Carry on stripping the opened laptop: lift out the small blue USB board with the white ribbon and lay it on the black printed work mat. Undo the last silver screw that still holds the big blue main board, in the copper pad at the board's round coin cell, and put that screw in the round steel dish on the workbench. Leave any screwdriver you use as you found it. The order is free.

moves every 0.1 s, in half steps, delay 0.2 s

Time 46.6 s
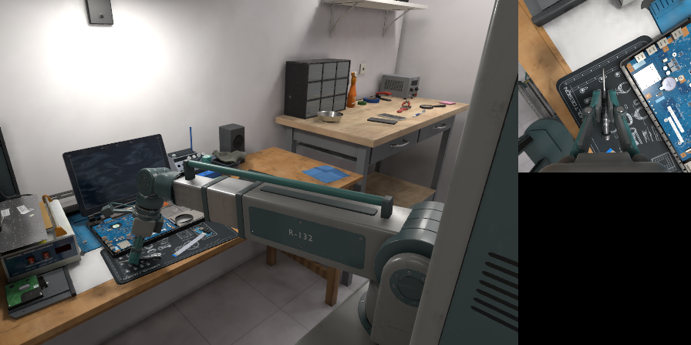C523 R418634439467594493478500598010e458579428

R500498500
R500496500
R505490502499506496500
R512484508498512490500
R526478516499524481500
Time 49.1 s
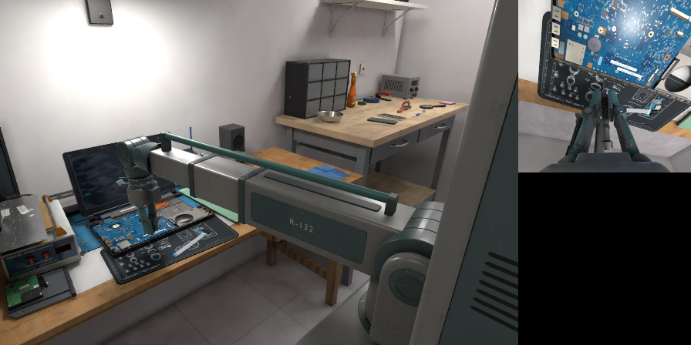C523 R425623457507600497543500590011e441566444

R491498504503500507500
R494500502
R496500501501500504500
hold
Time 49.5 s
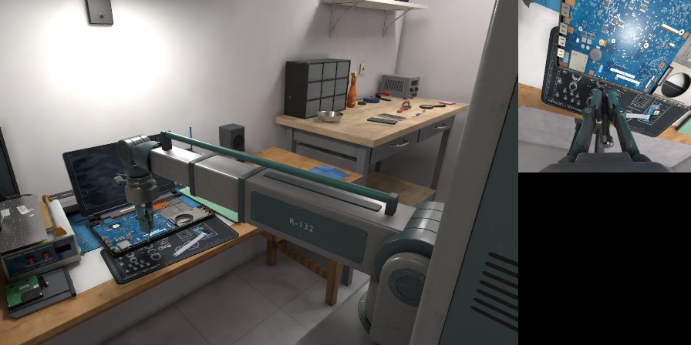C523 R422622458501600500543500590010e442565443

hold
hold
hold
R498500501
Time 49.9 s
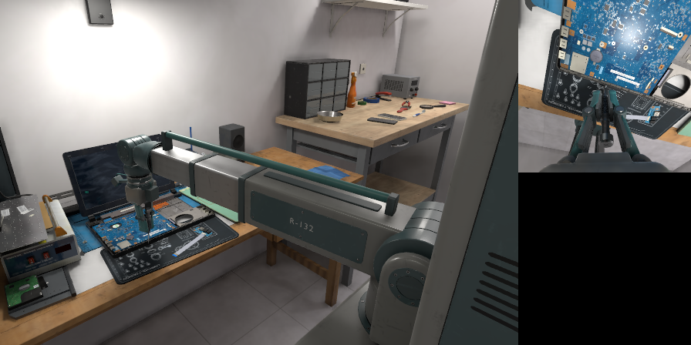C523 R422622458500600500543500590010e442565443

R497500503
R493500505
R493500505
R493500503
R494500502
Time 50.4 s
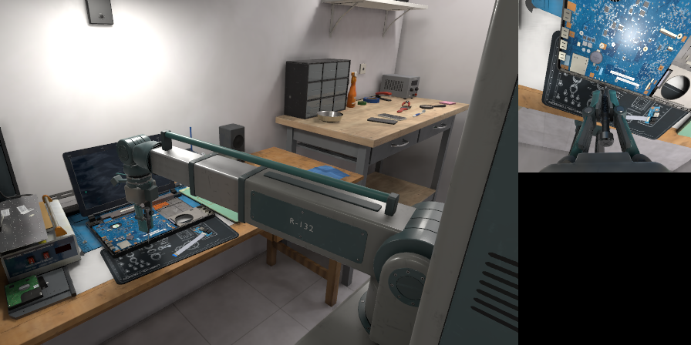C523 R421622458500600500543500590010e442565443

R494500502
hold
hold
hold
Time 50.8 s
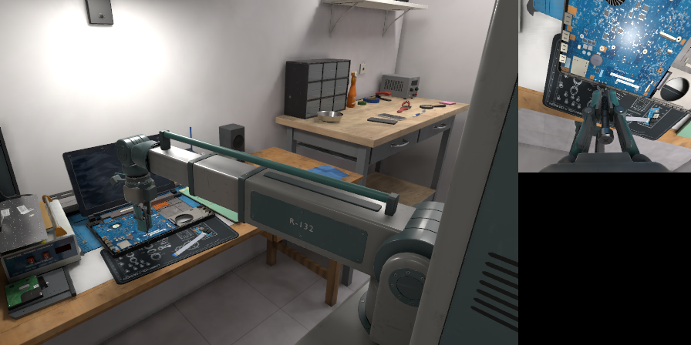C523 R420622459500600500543500590010e441565444

R500500500500500500490
hold
R500498500
hold
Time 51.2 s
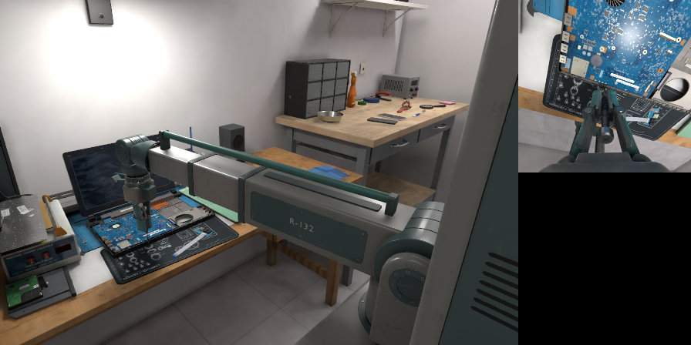C523 R420622459500600500543500590010e440565444

hold
R502494499
R500488500
R496480501
